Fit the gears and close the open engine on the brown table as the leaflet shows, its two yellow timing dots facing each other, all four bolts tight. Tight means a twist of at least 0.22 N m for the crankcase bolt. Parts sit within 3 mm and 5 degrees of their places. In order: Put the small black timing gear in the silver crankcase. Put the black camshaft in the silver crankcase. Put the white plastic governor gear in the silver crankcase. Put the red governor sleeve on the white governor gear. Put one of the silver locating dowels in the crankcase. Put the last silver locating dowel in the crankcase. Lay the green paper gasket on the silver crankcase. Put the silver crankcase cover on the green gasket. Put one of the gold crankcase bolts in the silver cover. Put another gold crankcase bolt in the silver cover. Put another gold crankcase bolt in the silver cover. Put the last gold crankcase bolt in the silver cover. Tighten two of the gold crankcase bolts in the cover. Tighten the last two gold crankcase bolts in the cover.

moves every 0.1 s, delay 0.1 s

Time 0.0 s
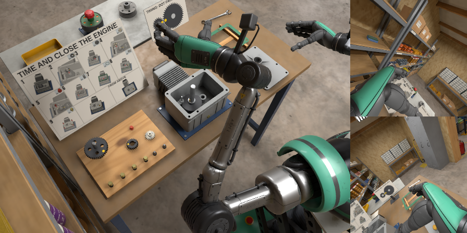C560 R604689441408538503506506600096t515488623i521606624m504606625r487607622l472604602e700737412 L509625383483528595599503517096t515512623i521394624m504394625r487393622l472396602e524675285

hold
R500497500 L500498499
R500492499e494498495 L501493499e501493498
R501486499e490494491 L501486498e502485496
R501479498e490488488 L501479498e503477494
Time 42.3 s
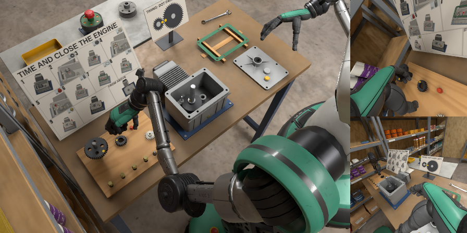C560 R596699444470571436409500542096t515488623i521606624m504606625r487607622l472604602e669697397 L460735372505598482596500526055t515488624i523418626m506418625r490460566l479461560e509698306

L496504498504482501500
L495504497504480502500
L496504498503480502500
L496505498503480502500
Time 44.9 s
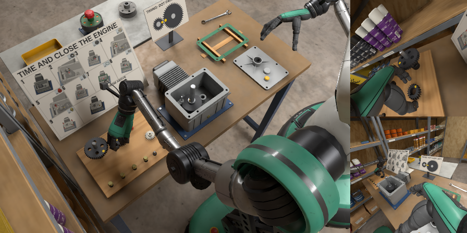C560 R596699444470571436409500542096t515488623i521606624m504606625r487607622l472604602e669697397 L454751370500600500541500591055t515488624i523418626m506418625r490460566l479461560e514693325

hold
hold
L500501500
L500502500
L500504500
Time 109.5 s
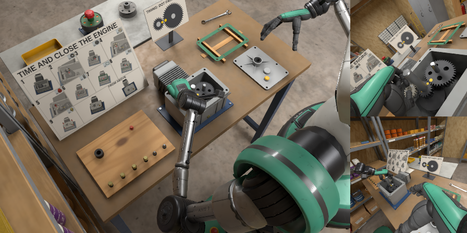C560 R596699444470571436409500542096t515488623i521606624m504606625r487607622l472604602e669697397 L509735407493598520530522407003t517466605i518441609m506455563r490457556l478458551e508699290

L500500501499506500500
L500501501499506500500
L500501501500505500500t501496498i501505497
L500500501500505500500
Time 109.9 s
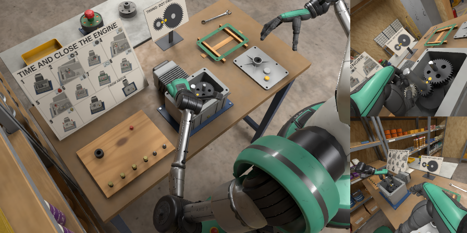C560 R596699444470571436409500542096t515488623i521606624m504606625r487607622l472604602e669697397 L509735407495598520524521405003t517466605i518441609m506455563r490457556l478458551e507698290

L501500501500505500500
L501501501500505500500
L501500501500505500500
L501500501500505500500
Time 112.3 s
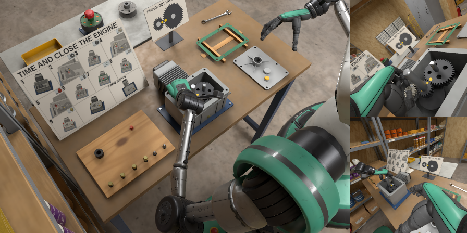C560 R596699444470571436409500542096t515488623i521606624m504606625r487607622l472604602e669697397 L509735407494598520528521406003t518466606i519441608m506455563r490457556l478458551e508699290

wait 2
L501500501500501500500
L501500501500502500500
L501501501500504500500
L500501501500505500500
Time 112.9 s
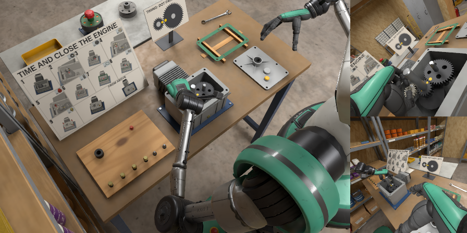C560 R596699444470571436409500542096t515488623i521606624m504606625r487607622l472604602e669697397 L509735407494598520526521406003t518466606i519441608m506455563r490457556l478458551e508699290

L501500501500505500500
L501500501500504500500
L501501501500504500500
L501501501500505500500
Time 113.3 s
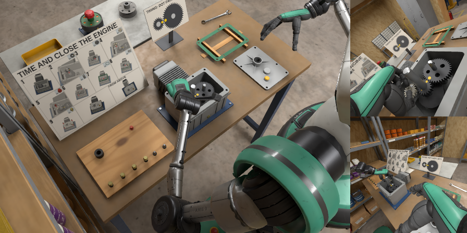C560 R596699444470571436409500542096t515488623i521606624m504606625r487607622l472604602e669697397 L509735407496598521520521404003t518466606i519441608m506455563r490457556l478458551e506697290

L501501501500505500500
L501500501500505500500
L501500501500505500500
L501501501500505500500
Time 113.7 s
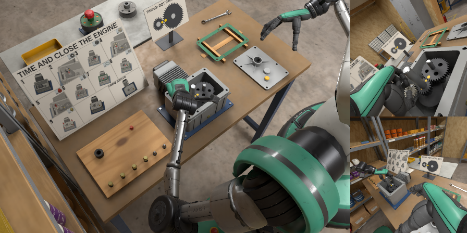C560 R596699444470571436409500542096t515488623i521606624m504606625r487607622l472604602e669697397 L509735407497598521514521403003t518466606i519441608m506455563r490457556l478458551e504696289

L501501501500502500500
L501500501500499500500
L501500501500496500500
L501501501500495500500
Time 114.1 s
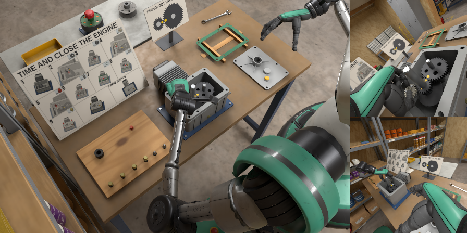C560 R596699444470571436409500542096t515488623i521606624m504606625r487607622l472604602e669697397 L509735407497598521512521403003t518466606i519441608m506455563r490457556l478458551e503695289

L501501501500495500500
L501500501500495500500
L501500501499495500500
L501500501500495500500
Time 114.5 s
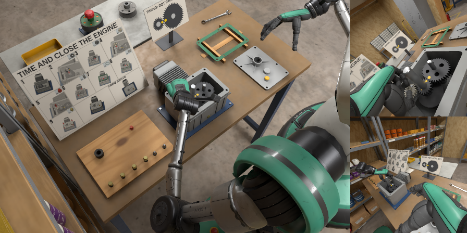C560 R596699444470571436409500542096t515488623i521606624m504606625r487607622l472604602e669697397 L509735407496598521520521404003t518466606i519441608m506455563r490457556l478458551e506697290

L501500501500495500500
L501501501500495500500
L501501501500495501500
L501500501500495501500
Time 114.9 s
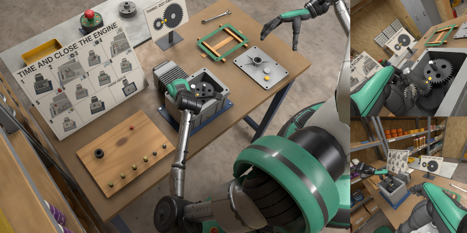C560 R596699444470571436409500542096t515488623i521606624m504606625r487607622l472604602e669697397 L509736407495598520526521406003t518466606i519441608m506455563r490457556l478458551e507699290

L501500501500495500500
L500500501500495500500
L500501501500494500500
L500500501500494500500
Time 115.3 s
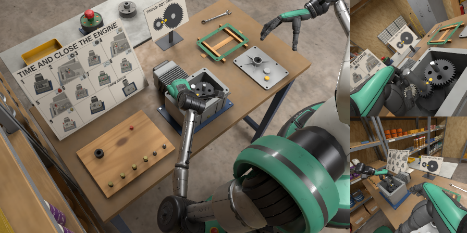C560 R596699444470571436409500542096t515488623i521606624m504606625r487607622l472604602e669697397 L509736407493598520533521408003t518466606i519441608m506455563r490457556l478458551e510701291

L501500501500495500500
L500500501500495500500
L500500501500495500500
L500501501500495500500
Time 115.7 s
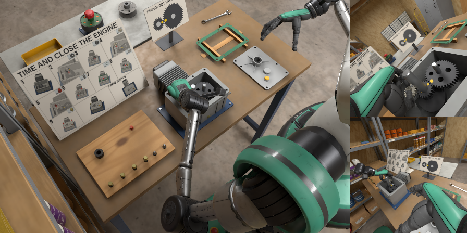C560 R596699444470571436409500542096t515488623i521606624m504606625r487607622l472604602e669697397 L509736407492598519539521411003t518466606i519441608m506455563r490457556l478458551e512702291

L500500501500495501500
L500500501500495500500
hold
L500501501500500500500
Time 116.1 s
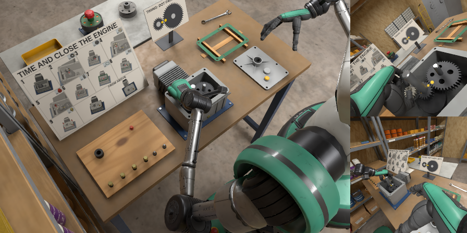C560 R596699444470571436409500542096t515488623i521606624m504606625r487607622l472604602e669697397 L509736407491598519544521413003t518466606i519441608m506455563r490457556l478458551e514703292

L500501501500503501500
L500500501500504501500
L500500501500505500500
L500500501500505500500
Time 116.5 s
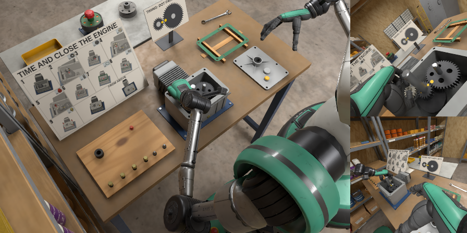C560 R596699444470571436409500542096t515488623i521606624m504606625r487607622l472604602e669697397 L509736407491598519540521411003t518466606i519441608m506455563r490457556l478458551e513702292

L500500501500505500500
L500500501500504500500
L500501501500504500500
L500501501500505500500
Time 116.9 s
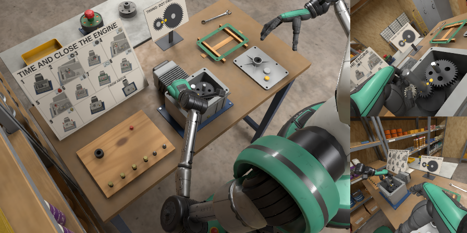C560 R596699444470571436409500542096t515488623i521606624m504606625r487607622l472604602e669697397 L509736407492598520535521409003t518466606i519441608m506455563r490457556l478458551e511701291

L500500501500505500500
L500500501500505500500
hold
hold
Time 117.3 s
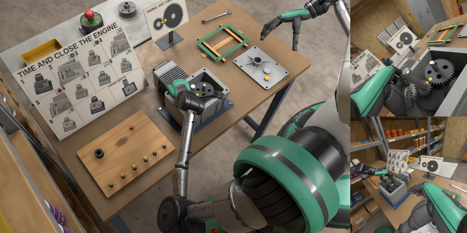C560 R596699444470571436409500542096t515488623i521606624m504606625r487607622l472604602e669697397 L509736407493598520529521407003t518466606i519441608m506455563r490457556l478458551e509700290

hold
hold
L501500501499501500500
hold
L501501501
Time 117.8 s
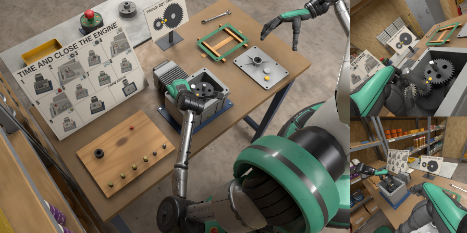C560 R596699444470571436409500542096t515488623i521606624m504606625r487607622l472604602e669697397 L509736407494598520528521406003t518466606i519441608m506455563r490457556l478458551e509700290

L501503501
L501504501
L501504501
L501504501
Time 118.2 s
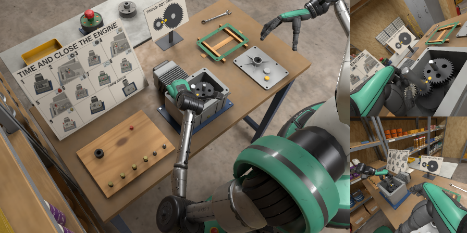C560 R596699444470571436409500542096t515488623i521606624m504606625r487607622l472604602e669697397 L509737407494598520528520406003t518466606i519441608m506455563r490457556l478458551e509700290

L501504501
L501504501
L501503501
L501504501
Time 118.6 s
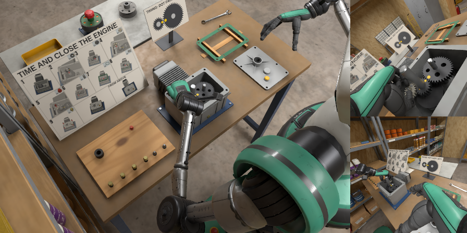C560 R596699444470571436409500542096t515488623i521606624m504606625r487607622l472604602e669697397 L509738407494598520528520406003t518466606i519441608m506455563r490457556l478458551e509700290

L501504501
L501504501
L501503501
L501503501
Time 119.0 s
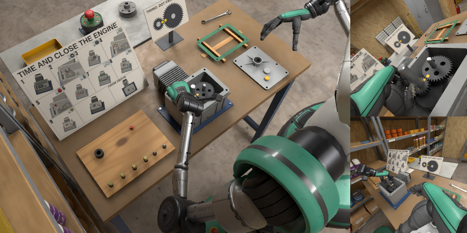C560 R596699444470571436409500542096t515488623i521606624m504606625r487607622l472604602e669697397 L509740407494598520528520406003t518466606i519441608m506455563r490457556l478458551e510700290

L500500501
hold
hold
hold
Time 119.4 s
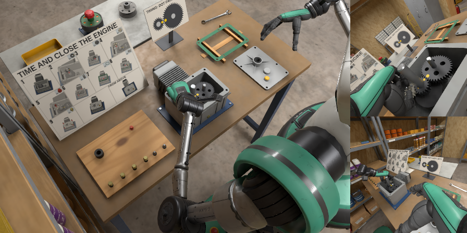C560 R596699444470571436409500542096t515488623i521606624m504606625r487607622l472604602e669697397 L509740407494598519528520406003t518466606i519441608m506455563r490457556l478458551e510700290

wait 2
L501500501t500498499i500503499
Lt500499500i500501500
Lt500501500i500499500
Lt500502500i500498500
L500500501t500503501i500497500
Lt500502500i500497500m500500501
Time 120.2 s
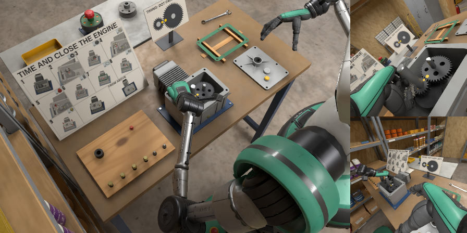C560 R596699444470571436409500542096t515488623i521606624m504606625r487607622l472604602e669697397 L510740407494598520528520406005t517468606i518440608m506455563r490457556l478458551e510700290

hold
Lt500500499i499497500
L499499500
L499497500i499497501
L499493500i500497501
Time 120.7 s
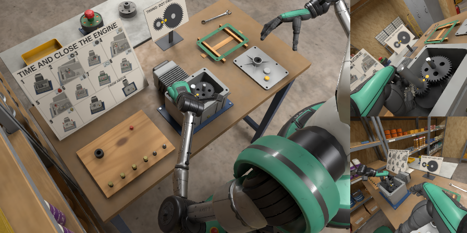C560 R596699444470571436409499542096t515488623i521606624m504606625r487607622l472604602e669697397 L510739407494598520528521406008t517469606i518438607m506455564r490457556l478458551e510700290

L499487500
L499479500
L498470500t500500501i500501500m500501504r500500503l500500502
L498464499m500500506r500503506l500501503
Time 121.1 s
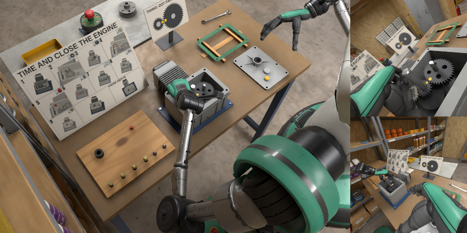C560 R596699444470571436409500542096t515488623i521606624m504606625r487607622l472604602e669697397 L509734407494598520528521406009t517469605i518435608m506455564r490457556l478458551e508700291

L498463499m500500506r500501504l500501503
L499468500m500500505r500502504l501502505
L499476500m500501504r500502503
L499485500r500502503l501501504
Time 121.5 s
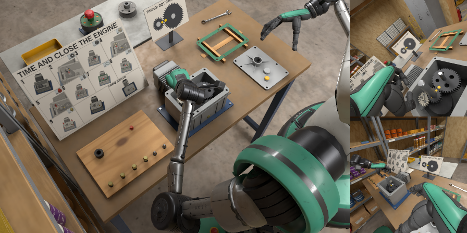C560 R596699444470571436409500542096t515488623i521606624m504606625r487607622l472604602e669697397 L509721407494598520528521406008t517469606i518436608m506456571r490459561l478460555e505697292

Lr500500502l500500502
L500498500m500500501
Lr500499501l500500501
Lr500500501
hold
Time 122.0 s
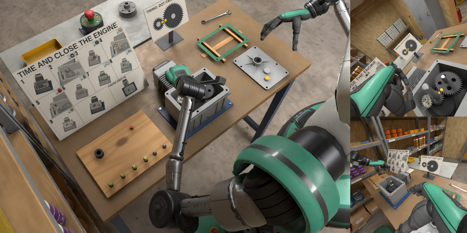C560 R596699444470571436409500542096t515488623i521606624m504606625r487607622l472604602e669697397 L508717407494598520528520406008t517469606i518436608m506457574r490460566l479461560e504696293

Lt501502504i499497505
Lt500513513i497485514
Lt502529517i497469516
Lt500533512i499466509
Lt498526504i500479502
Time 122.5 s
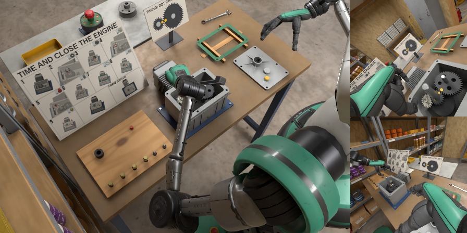C560 R596699444470571436409500542096t515488623i521606624m504606625r487607622l472604602e669697397 L508717407494598520528520406042t519490623i515411625m506457574r490460566l479461560e504696293

Lt497514499i501490498
Lt497507498i500496499
hold
hold
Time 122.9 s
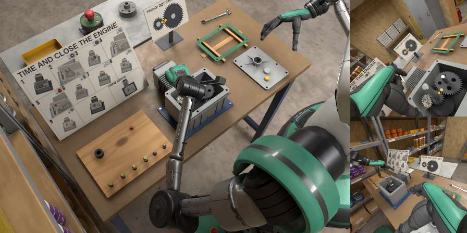C560 R596699444470571436409500542096t515488623i521606624m504606625r487607622l472604602e669697397 L508717407494598520528520406071t515511623i515395624m506457574r490460566l479461560e504696293

Lt500501500
L499499499t500492502i500502501
L495495498501500499500t500486502i500508502
L490491495503498498500t500485501i500512501
L482488490506497497500t500489500i500512501
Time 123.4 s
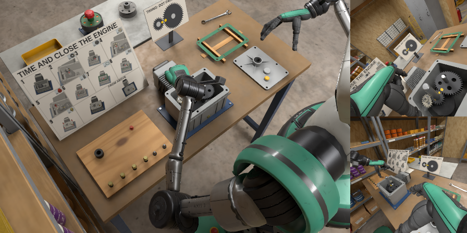C560 R596699444470571436409500542096t515488623i521606624m504606625r487607622l472604602e669697397 L508716407494598520528521406062t515504625i515398625m506457574r490460566l479461560e504696293

L475487485508495497500t500491500i500510500
L465490480509494496500t500488500i500511500
L459495477510494495500t500488500i500510500
L457502476511494496500t500490500i500510500e495486458
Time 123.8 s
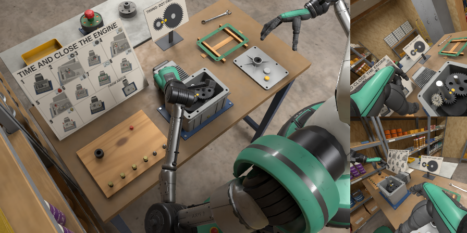C560 R596699444470571436409500542096t515488623i521606624m504606625r487607622l472604602e669697397 L496711400497595531536530412036t515487625i515416626m506457574r490460566l479461560e501692279

L460509477511494496500t500492500i500511500
L465517481508494495500t500501499i500502499
L469524484505494493500t500494499i500507499m500500498r500499499l500500499
L472529486500495490500t500497500m500499500r500500501l501500500
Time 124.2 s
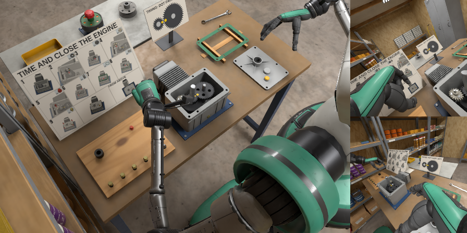C560 R596699444470571436409500542096t515488623i521606624m504606625r487607622l472604602e669697397 L481715392500590543545539420024t515480624i515425625m506457574r490460566l479461560e502688267

L472533487497495487500i500504500m500500501r500500501
L472534488495494485500t500499500i500501500m500500501
L472534487494494484500t500494499i500506499m500500499r500499498l500500499
L472531487494494484500t500499500i500501500m500499500r499500500l499500500
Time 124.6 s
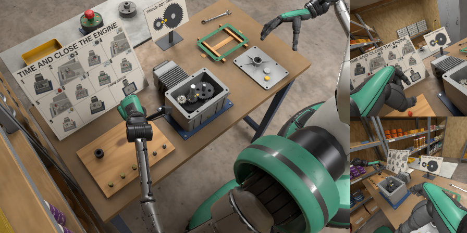C560 R596699444470571436409500542096t515488623i521606624m504606625r487607622l472604602e669697397 L470729386514590541557526422018t515476624i515430625m506457574r490460566l479461560e499685266

L472529486494493485500t500495499i500504499m500500499r500500499l500500499
L474526487495493486500t500502501i500498501m500500501r500500501l500500501
L476522488496494488500
L481515492497496491500
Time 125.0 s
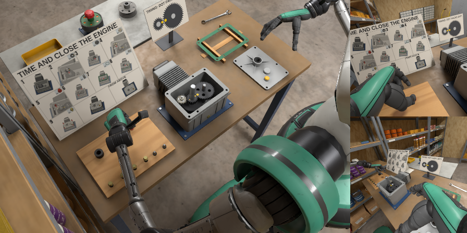C560 R596699444470571436409500542096t515488623i521606624m504606625r487607622l472604602e669697397 L461739381528589537567509426013t515473624i515433625m506457573r490460565l479461559e498685269

L487510494498497494500t500501500
L494505497499498497500
L498502498
hold
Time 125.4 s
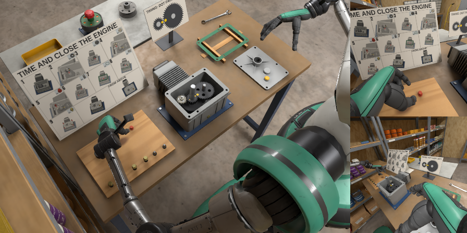C560 R596699444470571436409500542096t515488623i521606624m504606625r487607622l472604602e669697397 L456744378535586536571500429017t515475625i516431626m506457574r490460566l479461560e497686272

hold
L501501501
L503504503
L507508506
L509511509
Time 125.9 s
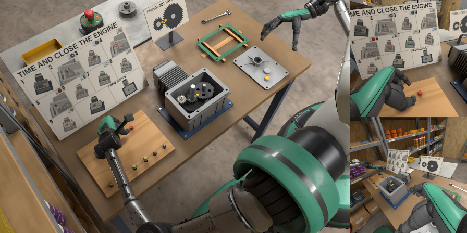C560 R596699444470571436409500542096t515488623i521606624m504606625r487607622l472604602e669697397 L456745379535586536571500429017t515475625i516431626m506457574r490460566l479461560e498687273

L511513510
L511513510
L508510508499500500500
L505506505
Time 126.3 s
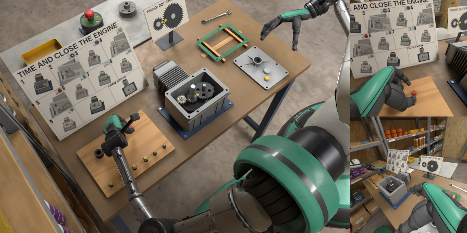C560 R596699444470571436409500542096t515488623i521606624m504606625r487607622l472604602e669697397 L460749383535586536571500429017t515475625i516431626m506457574r490460566l479461560e499689275

L502503502
hold
hold
hold
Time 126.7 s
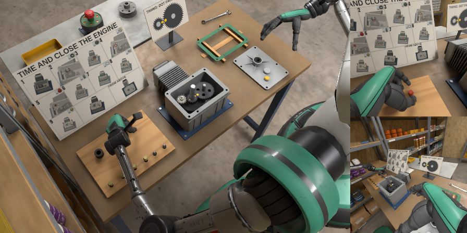C560 R596699444470571436409500542096t515488623i521606624m504606625r487607622l472604602e669697397 L461751384535587535571500429017t515475625i516431626m506457574r490460566l479461560e500690277

L500500500
L500502500
L500504500
L500505500
L500506500
L500507500
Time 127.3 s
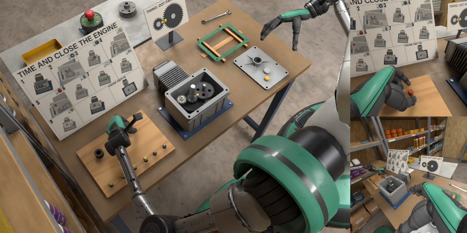C560 R596699444470571436409500542096t515488623i521606624m504606625r487607622l472604602e669697397 L461753384535587535571500429017t515475625i516431626m506457574r490460566l479461560e500691277

L500505500
L500503500
hold
hold
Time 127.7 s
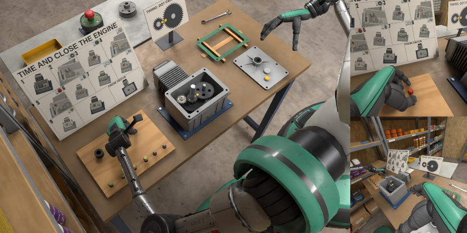C560 R596699444470571436409499542096t515488623i521606624m504606625r487607622l472604602e669697397 L461754384535587535571500429017t516476625i516431626m506457574r490460566l479461560e500691278

L501501499
L501499499t499496500i499503500
L501499499501500500500t499494500i499506500
Li500506500
Lt500495500i501507500
